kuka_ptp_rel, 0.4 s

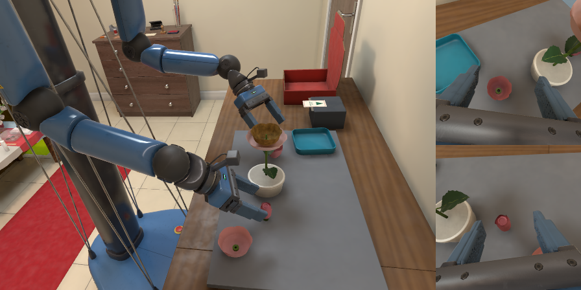R joints -2 -4 83 33 -37 135, 549 -124 98, 68 36 -64, 47 -88 0, 74. L joints 4 -10 96 33 -46 134, 515 157 133, 68 -35 -65, -46 -89 0, 87. Torso joints 819. Base. Camera 688 -579 599, -35 74 -57, 92 37 -9

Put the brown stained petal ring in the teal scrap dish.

R: PTP_REL {A1 8.66, A2 -6.51, A3 7.13, A4 0.61, A5 -2.11, A6 -1.56}
R: GRIP(86.6)
L: PTP_REL {A1 -1.95, A2 1.73, A3 10.84, A4 1.86, A5 -15.31, A6 -1.59}
